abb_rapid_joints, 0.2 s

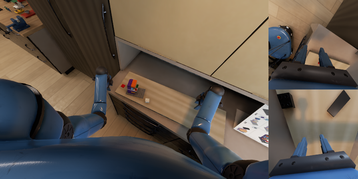R joints 22 20 79 1 -100 -102, 522 -391 813, -2 2 -100, -99 17 2, 45. L joints 16 13 91 2 -100 -106, 517 332 823, 8 -2 -100, 100 0 8, 41. Torso joints 686. Base. Camera 96 16 1596, 50 12 -86, 23 -97 0
T_ROB_R: MoveAbsJ [22.1,20.4,78.6,0.8,-100.4,-102.2], vmax, fine, tool0;
T_ROB_R: g_MoveTo 45.3;
T_ROB_L: MoveAbsJ [16.1,13.3,90.6,2.3,-99.9,-105.8], vmax, fine, tool0;
T_ROB_L: g_MoveTo 41.3;
Set_torso [685.6];
Set_base [0.0,0.0,0.0];

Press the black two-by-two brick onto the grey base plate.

T_ROB_R: MoveAbsJ [26.6,26.3,69.8,0.3,-96.5,-105.4], vmax, fine, tool0;
Set_base [0.0,-0.1,0.0];
